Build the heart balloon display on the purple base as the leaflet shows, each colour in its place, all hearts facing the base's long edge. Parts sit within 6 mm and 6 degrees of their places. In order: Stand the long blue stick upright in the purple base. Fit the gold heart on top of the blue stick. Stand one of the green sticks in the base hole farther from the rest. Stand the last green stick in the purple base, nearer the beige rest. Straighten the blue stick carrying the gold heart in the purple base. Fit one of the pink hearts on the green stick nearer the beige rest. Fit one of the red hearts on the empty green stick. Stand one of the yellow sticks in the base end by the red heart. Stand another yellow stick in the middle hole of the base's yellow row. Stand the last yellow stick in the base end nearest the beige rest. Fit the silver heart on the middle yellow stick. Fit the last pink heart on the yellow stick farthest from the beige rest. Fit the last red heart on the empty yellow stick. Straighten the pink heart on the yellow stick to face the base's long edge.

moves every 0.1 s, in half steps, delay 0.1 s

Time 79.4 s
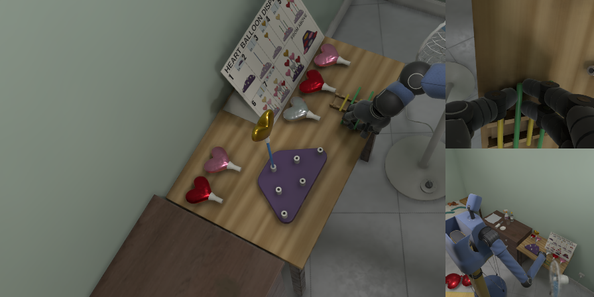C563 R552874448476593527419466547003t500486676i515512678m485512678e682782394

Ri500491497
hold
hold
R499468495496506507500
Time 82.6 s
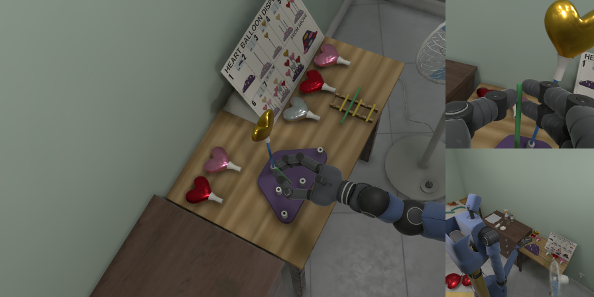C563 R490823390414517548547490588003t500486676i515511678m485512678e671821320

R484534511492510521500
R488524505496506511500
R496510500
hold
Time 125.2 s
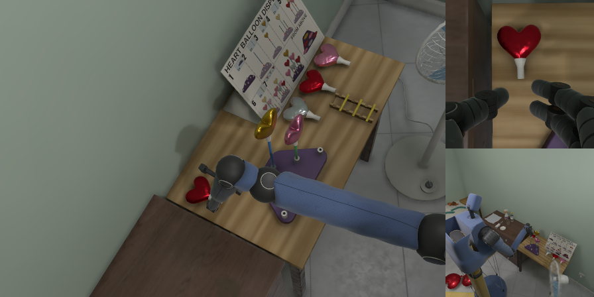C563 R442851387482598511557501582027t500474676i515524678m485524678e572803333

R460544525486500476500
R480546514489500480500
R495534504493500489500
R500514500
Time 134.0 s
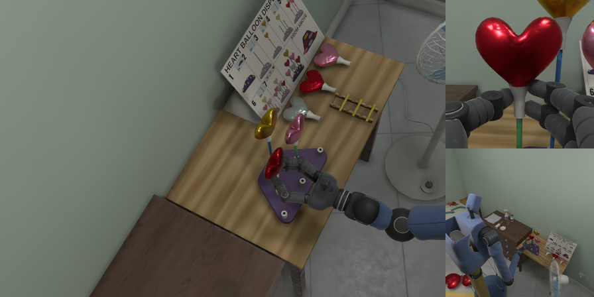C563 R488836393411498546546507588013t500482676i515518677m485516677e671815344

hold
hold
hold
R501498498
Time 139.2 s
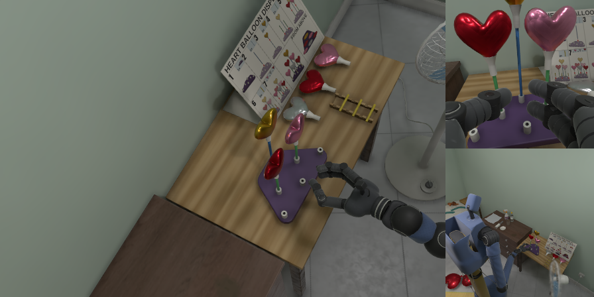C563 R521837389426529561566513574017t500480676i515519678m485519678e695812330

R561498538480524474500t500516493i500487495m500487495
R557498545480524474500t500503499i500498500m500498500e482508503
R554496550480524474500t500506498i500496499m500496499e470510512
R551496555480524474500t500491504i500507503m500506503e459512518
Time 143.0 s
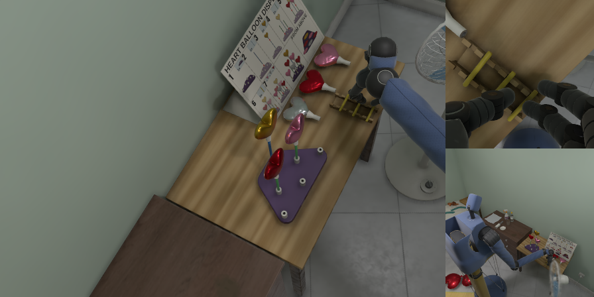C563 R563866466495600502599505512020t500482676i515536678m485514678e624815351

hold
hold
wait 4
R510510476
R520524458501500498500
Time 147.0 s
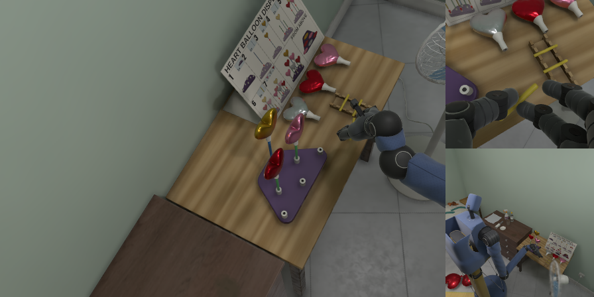C563 R542847429477583551586493550013t500487677i515538678m485507675e657823325

R437472426534478509500e519506448
R435476425533476510500e515508444
R435482425532476509500e519506448
R437486426532476509500e523500460
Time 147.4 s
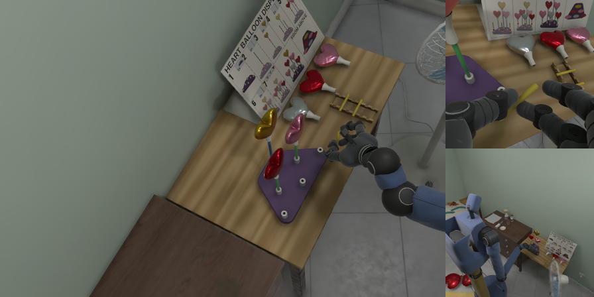C563 R530842415464568564578485561013t500487677i515538678m485507675e662823318

R439490427534476509500e528498472
R439494427534476509500e531496486
R441498426533474510500e532494498
R443502427533474510500e532494505
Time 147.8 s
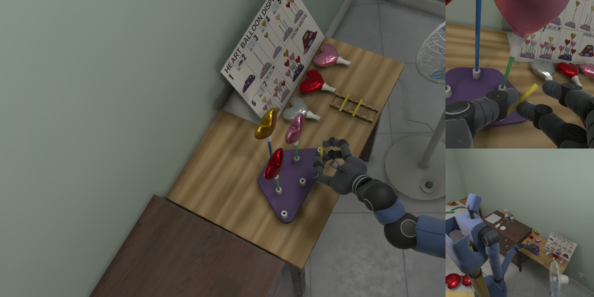C563 R517840401449550570568473568013t500487677i515538678m485506675e667823312

R446508429533474510500e527494513
R446512429532474509500e523494520
R451518429532474509500e519492527
R453522431533474508500e512494530
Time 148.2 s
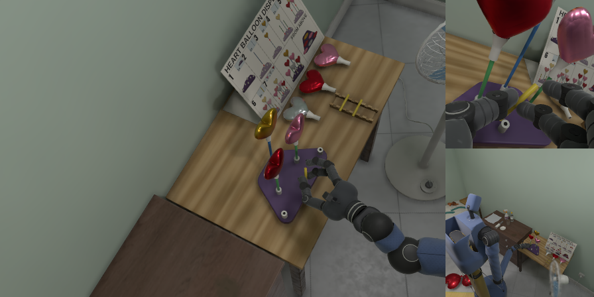C563 R506842387435531569558461572013t500487677i515538678m485506675e671822313

R454528432533474508500e509494533
R456532433532474509500e502496536
R461536440532472509500
R466538455531474507500
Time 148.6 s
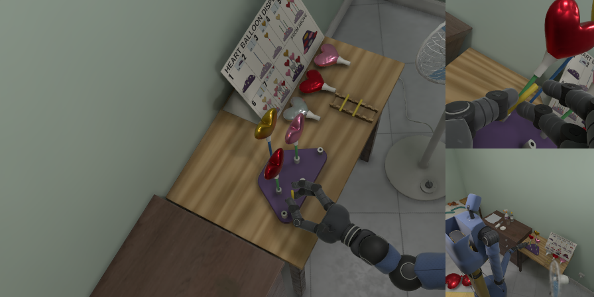C563 R496848374422512562548448570013t500487677i515538678m485506675e672821318

R473540479527478505500
R478538499523482504500
R489526503
hold
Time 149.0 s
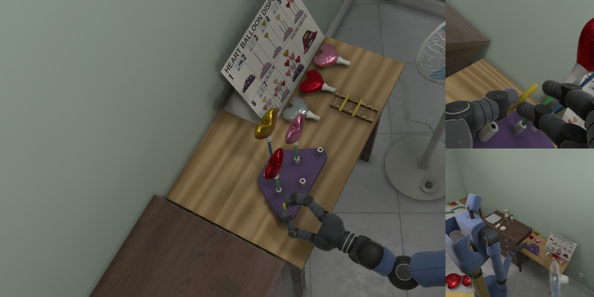C563 R491855371415500553541438567013t500487677i515538678m485506675e669821324

R501500498500498500500
hold
hold
hold
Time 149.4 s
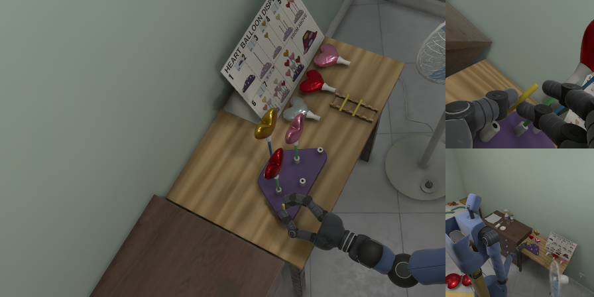C563 R491855371415500552541438567013t500487677i515538678m485506675e669821325

hold
hold
R499500497
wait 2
R499498497
hold
R499500497503500499500
R500506500504500498500
R500510500506502497500
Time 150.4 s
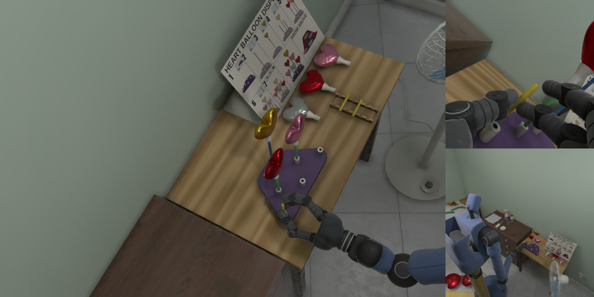C563 R491856372415500552540437566013t500487677i515538678m485506675e669821325

R500510500506502497500
R498508499506500497500
R498508499
R499508497
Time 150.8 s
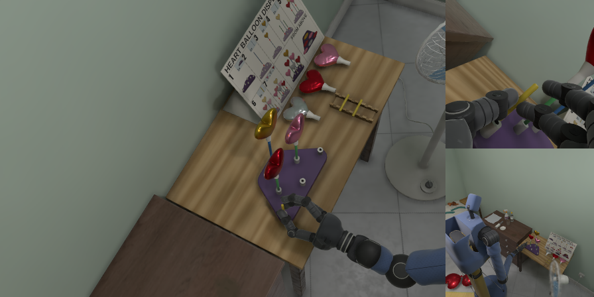C563 R491858372415500553540434563013t500487677i515538678m485506675e667821325

R500510496
R501510498
R501510498
R499510497
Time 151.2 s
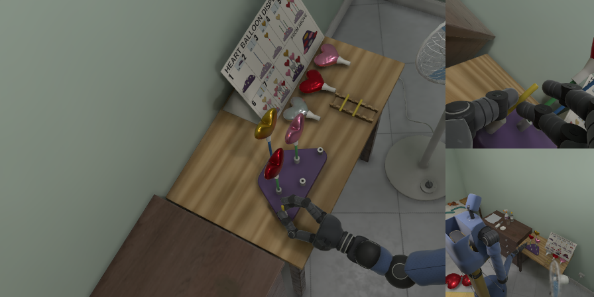C563 R491860372415500553539434563013t500487677i515538678m485506675e667821325

R499510497
R499510497
R501510498
R501510498
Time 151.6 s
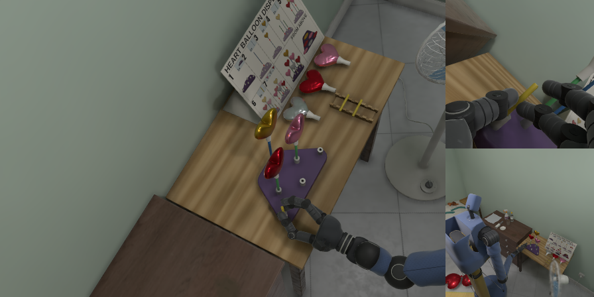C563 R491863372415500553539434563013t500487677i515538678m485506675e666821324

R501510498
R499508497
hold
hold
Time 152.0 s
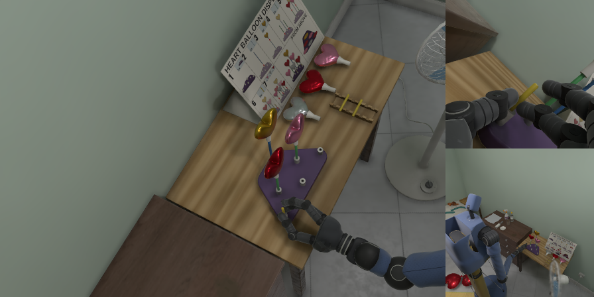C563 R491864372415500553539434563013t500487677i515538678m485507675e665822324

Rt500502500m500499501
hold
Rt500504500
Rt500505499m500496500
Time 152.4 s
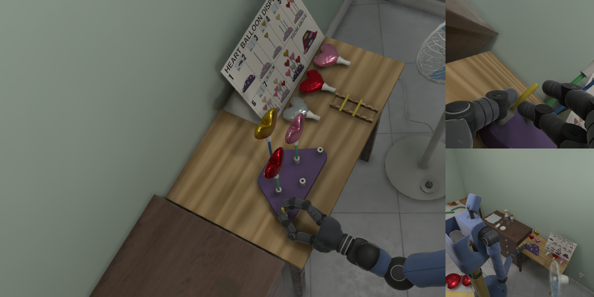C563 R491864372415500553539434564014t500487677i515538678m485508676e666822324

Rt500506498m500494499
Rt500506497m500492497
Rt500493500m500504500
Rt500488500m500508500
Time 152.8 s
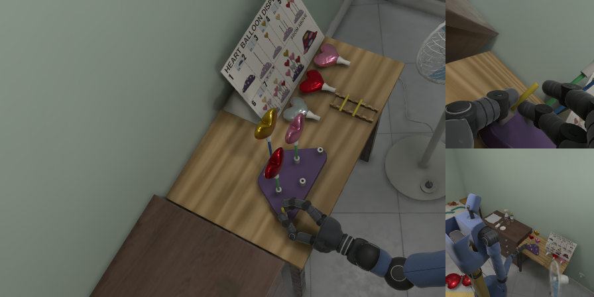C563 R491864372415500553539434564014t500487677i515538678m485508677e666822323

Rt500485500m500510500
Rt500485500m500510500
Rt500499500m500502501
Rt500507500m500498501
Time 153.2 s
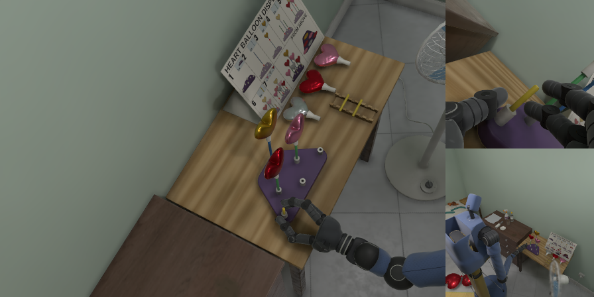C563 R490864372415500553539434564035t500471677i515538678m485518677e665822324

Rt500510500m500496501
Rt500507500
Rt500504499
hold
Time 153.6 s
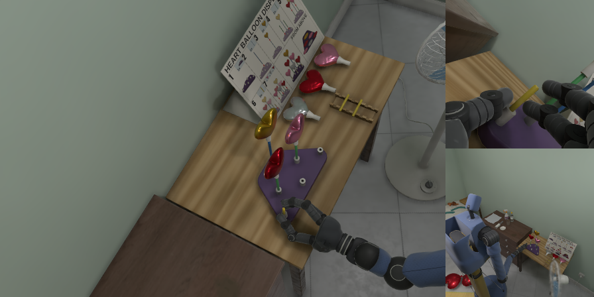C563 R490864372415500553539434564023t500481677i515538678m485515678e665822324

hold
R525486485494506499500
R549474475487510499500
R558464492478516499500
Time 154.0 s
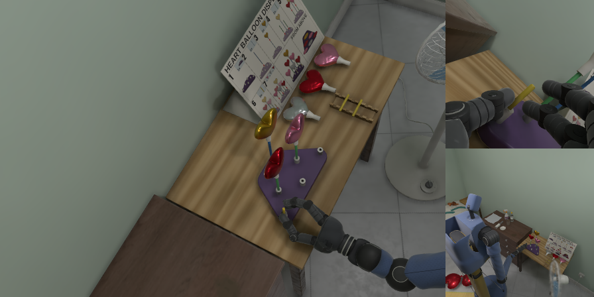C563 R495862370417503555541436565022t500482676i515538678m485514678e670821320

R551460528473520498500
R545458554472524497500e521496484
R543458569472526497500e513498494
R543456576470526499500
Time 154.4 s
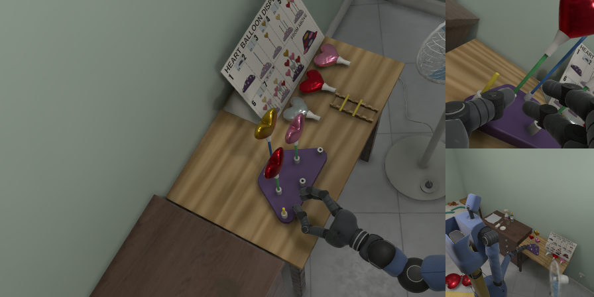C563 R505854380426517565551449570022t500482676i515538678m485514678e676820315

R545456577469526498500
R544456575470526496500
R542458575471526494500e483502509
R542460575471524494500e478504517
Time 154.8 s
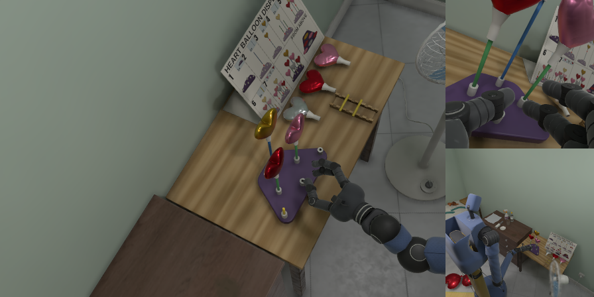C563 R515846397439534572562464570022t500482676i515538678m485514678e676820313

R541462580471524494500e470506520
R541464577469526493500e460508521
R541464577470526492500e449508528
R539466576470524492500e441508533
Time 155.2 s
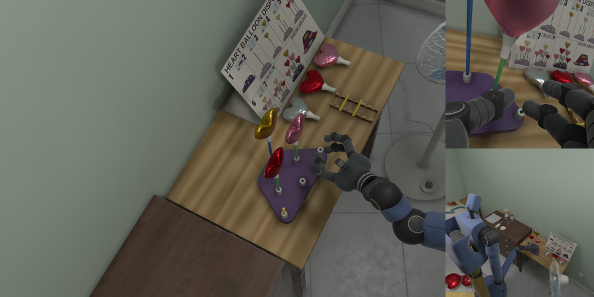C563 R524839413453552571572476565022t500482676i515538678m485514678e670822317

R539470576470524492500e435506540
R539472576471524490500e428502555
R537474575471524490500e426498570
R536482577468524491500e429492581
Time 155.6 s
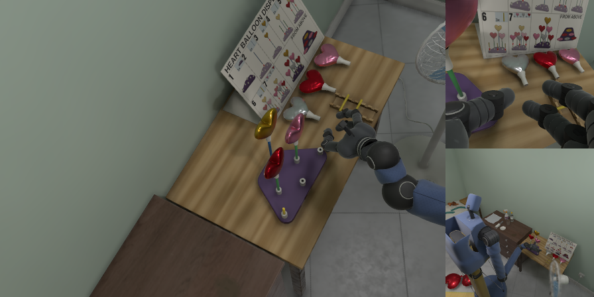C563 R533835430467568565581485557022t500482676i515538678m485514678e658822326

R536490577468524491500
R536498577468524491500
R534506576467524492500
R534516576466522494500
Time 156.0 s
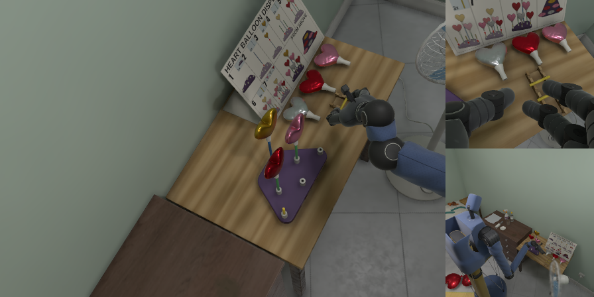C563 R540835446481583552589492545022t500482676i515538678m485514678e649818344

R533526575466522494500
R532536572468522495500
R532544572468522495500
R532558572467520497500
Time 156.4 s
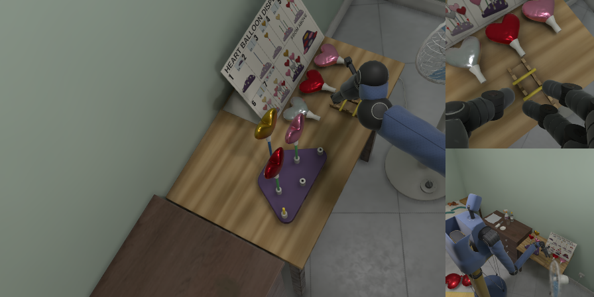C563 R547844461490594532595499532022t500482676i515538678m485514678e635816352

R531566569469520498500
R527568557469520498500
R521564543469520498500
R516556516476518498500
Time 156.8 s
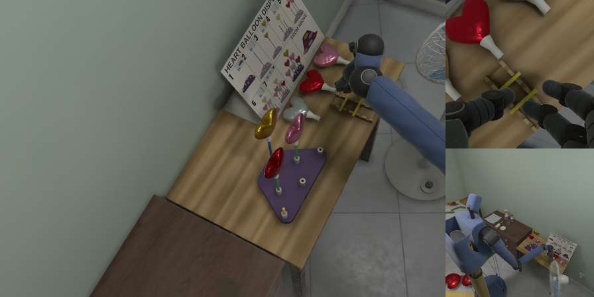C563 R552859473494599510598504518022t500482676i515538678m485514678e618811359

R511546493483514497500
R507524488
hold
hold
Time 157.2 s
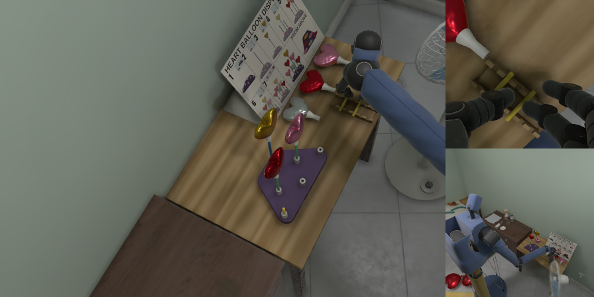C563 R554865472495600502599505512022t500482676i515538678m485514678e616810360

R503498499
hold
hold
R503494499
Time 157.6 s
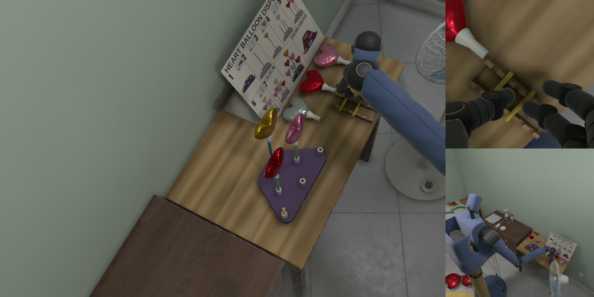C563 R554866473495600502599504512022t500482676i515538678m485514678e615810360

R504494500
hold
hold
hold
R506512474500502500500
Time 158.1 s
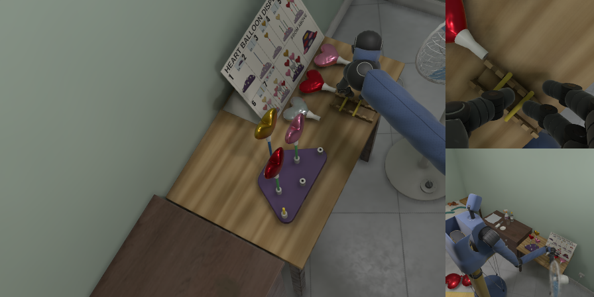C563 R554865473495600503599504512022t500482676i515538678m485514678e616810360

R511526453
R509536461500502500500
R502532485
R498524496
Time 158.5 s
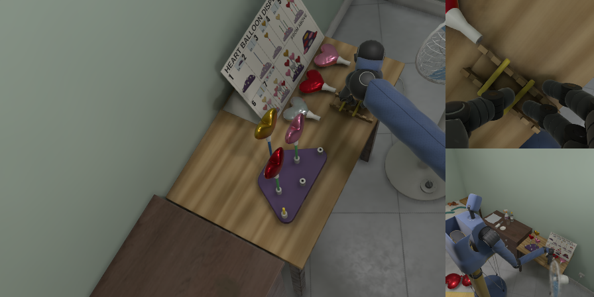C563 R556871467495600502599505511022t500482676i515538678m485514678e616813354

R500514500
hold
hold
Rm500501501
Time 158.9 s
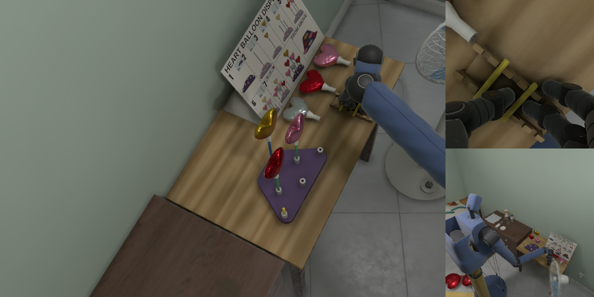C563 R555874467495600502599505511022t500482676i515538678m485514678e614812353

hold
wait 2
Rt500506500m500489496
Rm500486495
hold
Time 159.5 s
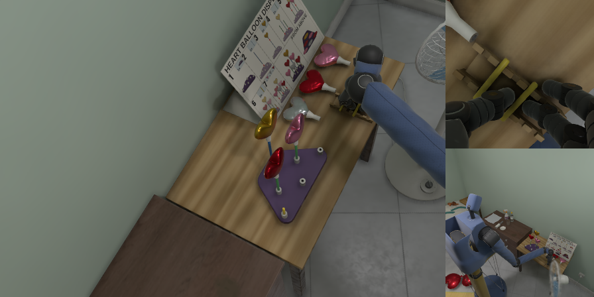C563 R555874467495600502599505511017t500485676i515538678m485510677e614813353

Rt500504500
Rt500507499
Rt500510498
Rt500512496
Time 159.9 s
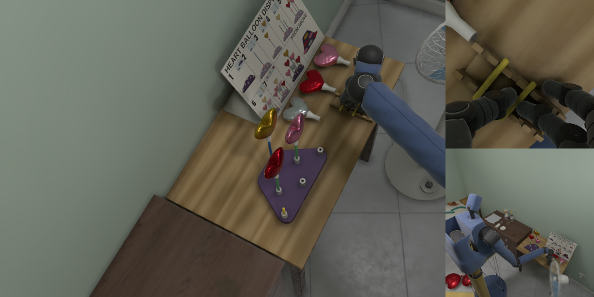C563 R555874467495600502599505511014t500486678i515538678m485507676e614813353

Rt500512495
Rt500512493
hold
hold
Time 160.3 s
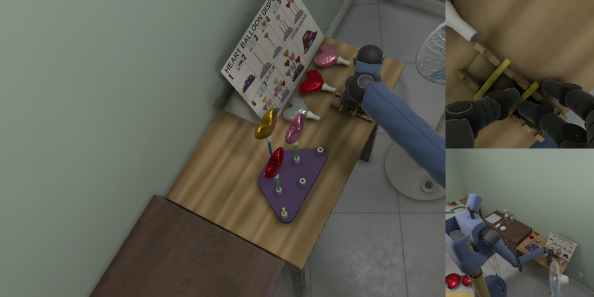C563 R555874467495600502599505511012t500490676i515538678m485510677e614813353

hold
hold
hold
R499468495507496500500
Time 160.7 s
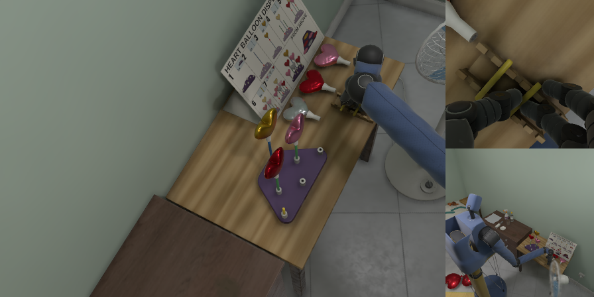C563 R555874467495600502599505511011t500492675i515538678m485511678e614813353

R495440488513492501500
R486434469522486501500
R472442449528482503500
R458448429532480505500
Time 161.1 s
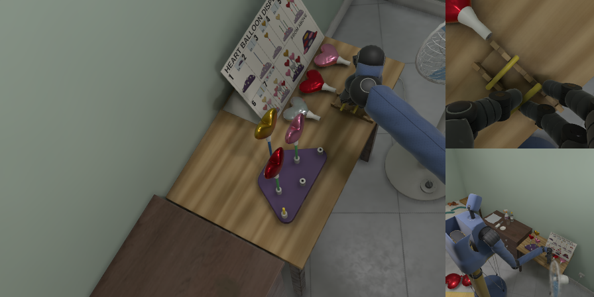C563 R553864463494599513598504519011t500492675i515538678m485511678e625816348

R452450423533480503500
R449456421533480503500
R450458422533478503500
R452460423532478505500
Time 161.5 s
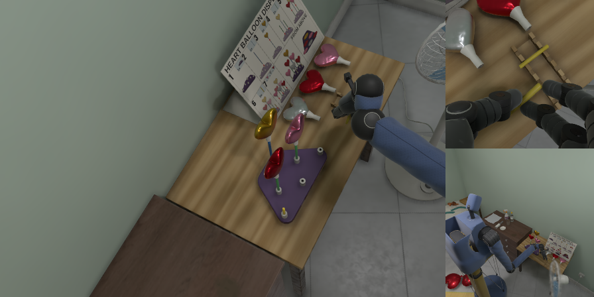C563 R543855447488593534594500533011t500492675i515538678m485511678e636821337

R455462427532478505500
R455466430532478505500e507518413
R457468431532478505500e510516408
R458474434531478507500e512514400
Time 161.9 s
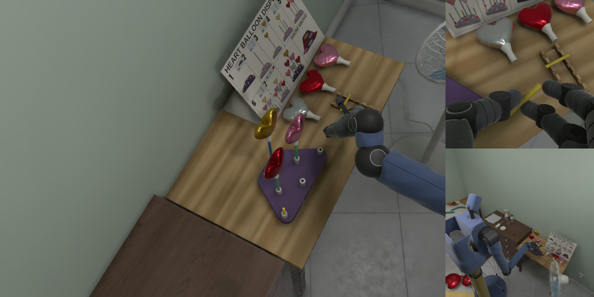C563 R534848433479583551588494547011t500492675i515538678m485511678e643823325

R461480436531478507500
R465486440531476507500
R468492444533474508500
R472498449533474508500e562500450
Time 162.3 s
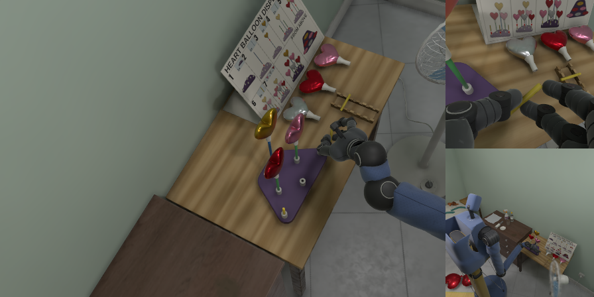C563 R526844421467570563580486558011t500492675i515538678m485511678e651825308

R474504453532474509500e569496473
R477506456530474508500e572492491
R477508456530474508500e570490504
R478510459532474509500e565488515
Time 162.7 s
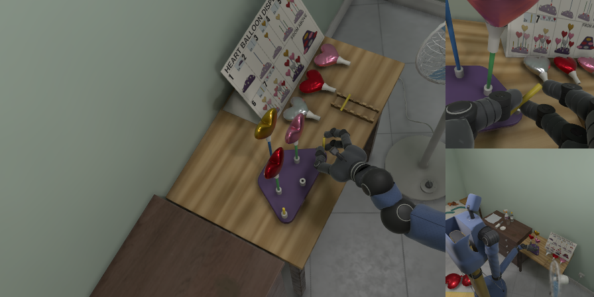C563 R521845412453555569570475567011t500492675i515538678m485511678e664824304

R478512462532474509500e560488524
R479512465530476508500e553486531
R479514465530476508500e548486537
R478514466532474509500e541488540
